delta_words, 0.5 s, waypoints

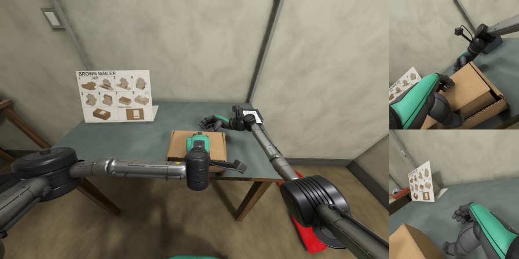R 46 437 505, -84 50 -21, -24 0 97, 59, tips 15 9 124, 21 83 125, 4 84 125, -12 84 121, -28 87 109. L 26 398 320, 0 94 35, -5 35 -93, 75, tips 12 -8 125, 21 -96 125, 3 -98 124, -12 -94 122, -28 -96 107. Base. Camera 1299, 0 66 75, 100 0 0

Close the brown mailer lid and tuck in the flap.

R down 2 away 1 tipaway 0 open 1t500500500i500500500r500501500 L right 1 down 3 away 1 tipaway 1 open 21t511528495i500504501m502508502r500500500l500500500 B500500500
